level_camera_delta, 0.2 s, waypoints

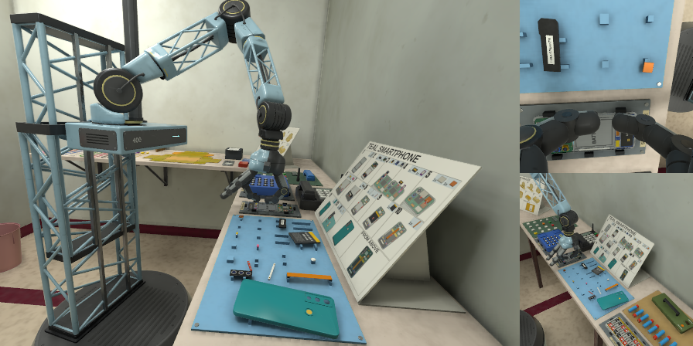R 24 270 757, -7 100 1, -99 -7 10, 13, tips 0 -19 158, 30 123 159, 0 17 160, -30 125 157. Camera 314, 1 22 97, 100 -6 0

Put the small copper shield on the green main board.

R460500470500503497499t500500500i500502498m500500501r500500500
